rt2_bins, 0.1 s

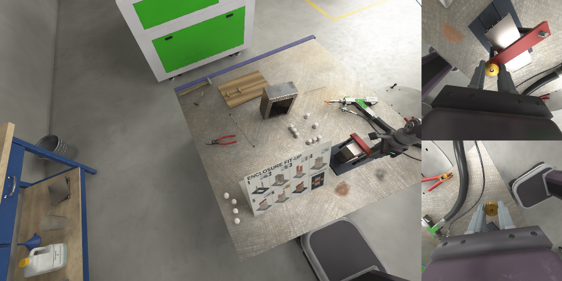R 336 -418 217, 0 0 -100, -92 40 0, 29. L 475 -125 176, 0 1 -100, 68 -74 0, 29. Base. Camera 425 591 1014, 45 -5 -89, -36 -93 -13

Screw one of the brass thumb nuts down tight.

0 128 128 128 128 128 128 255 127 128 128 128 128 127 148 128 128 128
